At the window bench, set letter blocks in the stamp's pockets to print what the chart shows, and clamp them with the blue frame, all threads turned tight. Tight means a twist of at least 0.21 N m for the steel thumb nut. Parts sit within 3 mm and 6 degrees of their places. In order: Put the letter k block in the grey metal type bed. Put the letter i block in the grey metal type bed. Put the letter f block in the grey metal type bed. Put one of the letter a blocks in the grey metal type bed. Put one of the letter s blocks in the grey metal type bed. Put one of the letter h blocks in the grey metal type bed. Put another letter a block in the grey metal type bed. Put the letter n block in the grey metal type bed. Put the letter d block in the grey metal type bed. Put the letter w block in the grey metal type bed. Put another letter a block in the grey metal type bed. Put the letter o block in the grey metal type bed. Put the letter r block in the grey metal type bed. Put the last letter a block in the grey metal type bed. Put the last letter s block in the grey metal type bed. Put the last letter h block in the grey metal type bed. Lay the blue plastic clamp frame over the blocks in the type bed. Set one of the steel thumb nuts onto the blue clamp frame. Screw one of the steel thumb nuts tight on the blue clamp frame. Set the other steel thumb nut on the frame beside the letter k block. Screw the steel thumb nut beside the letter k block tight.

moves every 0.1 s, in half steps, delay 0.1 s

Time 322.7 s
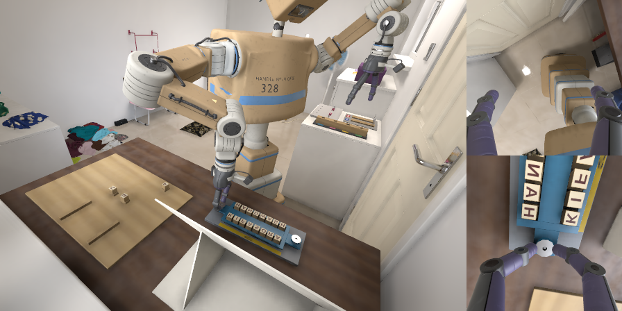C532 R502625379500600501463500407020t500482645i500519646e456530372 L622549446500600500416500446126t500575646i500426647e645472497

R500498500498556501500
R499504503500588500500t500523487i500464478e502502499
R499504503500612500500i500463477
R499504503500620500500
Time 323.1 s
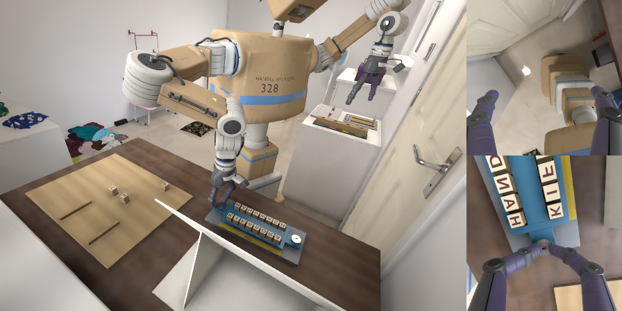C532 R502624379500600500424500435009t500488643i500514644e456530372 L622549446500600500416500446126t500575646i500426647e645472497

R499504503500620500500
R499504503500624500500e500506500
R499504503500622500500
R501504502500622500500
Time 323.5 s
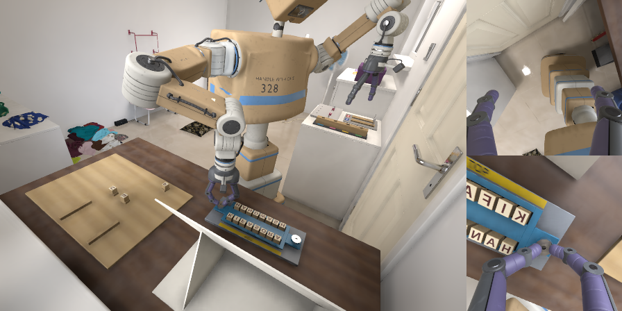C532 R502624379500600500401500514009t500488643i500514644e455531373 L622549446500600500416500446126t500575646i500426647e645472497

R501504502500624500500
R501504502500622500500e506500498
R501504502500624500500
R501504502500624500500
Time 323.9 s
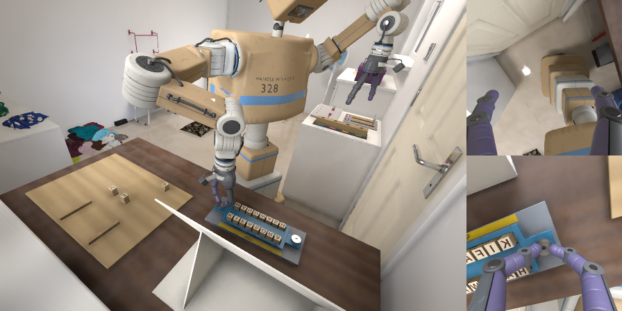C532 R502624379500600500455500590010t500488643i500514644e455531373 L622549446500600500416500446126t500575646i500426647e645472497

R499504503500624500500
R498504501498620501500
R498504501500620500500
R498504501500622500500e504502499
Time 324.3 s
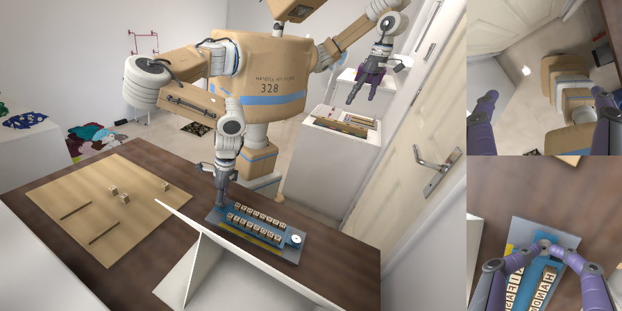C532 R502624379500600500529500596010t500488643i500514644e455532373 L623549446500600500416500446126t500575646i500426647e645472497

R498504501500622500500
R498504501501622502500
R498504501500622500500
R498504501500622500500
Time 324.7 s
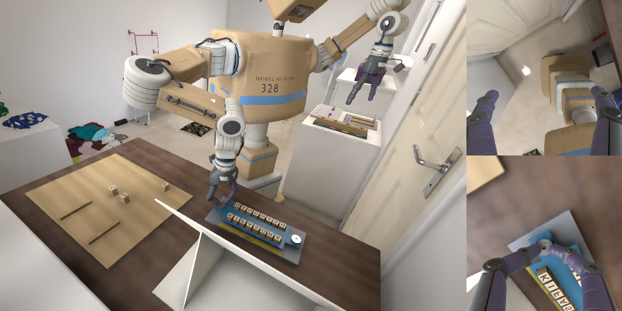C532 R502624379500600500595500530010t500488643i500515644e455533373 L623549446500600500416500446126t500575646i500426647e645472497

R498504501500616500500
R498504501501594502500e506504498
R498504501501576502500
R498504501500564500500
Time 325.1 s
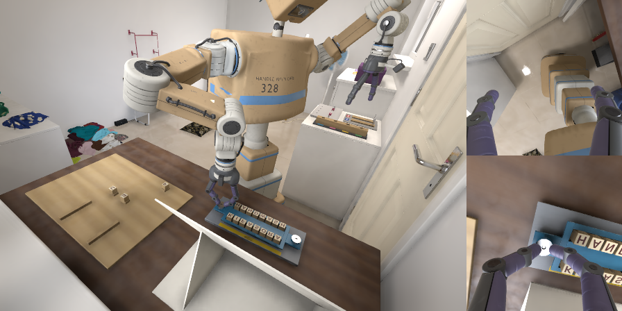C532 R502624379500600500595500468010t500488644i500514644e454533373 L622549446500600500416500446126t500575646i500426647e645472497

R498504504500556500500
R498504504500548500500
R498504504500542500500
R498504504500536500500
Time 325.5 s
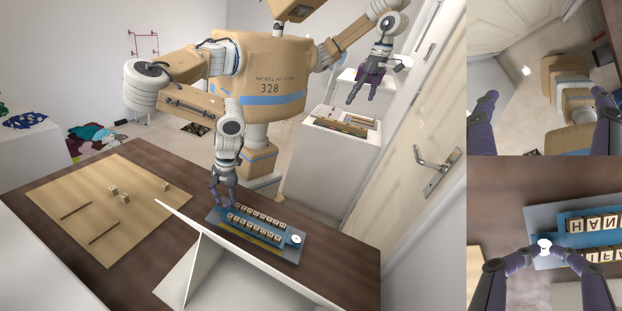C532 R502624379500600500575500433010t500488644i500515645e454534373 L622549446500600500416500446126t500575646i500426647e645472497

R499504503501532502500
R499504503501530502500
R499504503500526500500
R498504504500524500500e506498498
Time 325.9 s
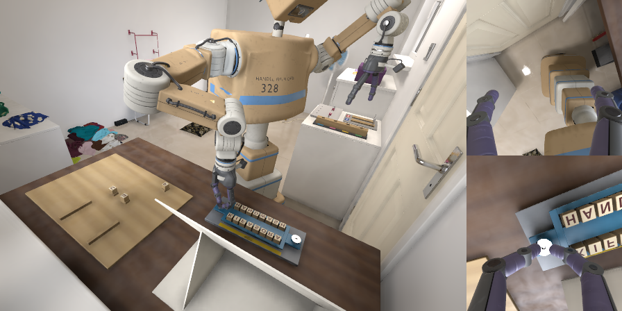C532 R502624379500600500560500420011t500487644i500515645e454534373 L622549446500600500416500446126t500575646i500426647e645472497

R498504504500522500500
R499504503500520500500
R499504503500516500500
R499504503500514500500
